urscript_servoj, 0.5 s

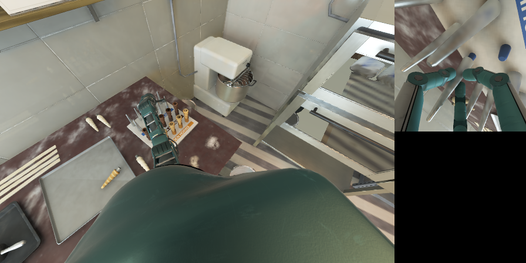R joints 2 37 60 -19 -36 -124, 749 -6 866, 52 24 -82, -72 63 -28, 15, tips 0 -17 152, 12 7 151, -15 9 152. Torso joints 656. Base. Camera 89 -32 1534, 44 -24 -86, -48 -88 0
servoj([0.0342, 0.6433, 1.0468, -0.3375, -0.6202, -2.1607])
rq_move(229)
set_thumb([0.000, -0.017, 0.152])
set_index([0.012, 0.007, 0.151])
set_middle([-0.015, 0.009, 0.152])
set_torso([0.656])
set_base([0.000, 0.000, 0.0000])

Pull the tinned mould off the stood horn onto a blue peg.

servoj([0.0332, 0.6473, 0.9603, -0.3851, -0.5422, -2.1048])
rq_move(254)
set_thumb([0.000, -0.014, 0.151])
set_index([0.012, 0.006, 0.150])
set_middle([-0.012, 0.006, 0.151])
set_base([0.000, 0.000, 0.0006])
